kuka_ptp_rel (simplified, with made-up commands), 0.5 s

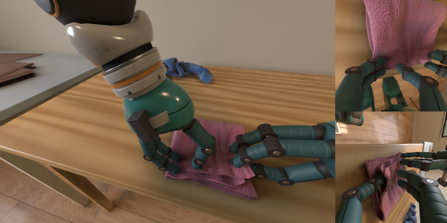R joints 64 74 -87 126 116 -16 -64, 316 -77 45, 2 82 -58, -1 58 82, 24, tips 0 -21 145, 12 20 147, -12 20 146. L joints 100 49 -108 130 -116 38 20, 298 18 36, -1 -40 -92, 0 -92 40, 20, tips 0 19 145, 12 -18 147, -12 -18 147. Torso joints 469. Base. Head 14 39. Camera 190 21 230, 75 19 -63, 25 -97 0

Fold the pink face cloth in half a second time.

R: PTP_REL {A1 -0.79, A2 0.41, A3 0.91, A4 -0.10, A5 0.80, A6 -0.63, A7 -1.02}
R: GRIP(10.8)
R: SET_thumb({thumb_x 0.0, thumb_y 8.1, thumb_z 0.0})
R: SET_index({index_x 0.0, index_y -8.9, index_z 0.1})
R: SET_middle({middle_x 0.0, middle_y -8.4, middle_z 0.2})
L: GRIP(22.1)
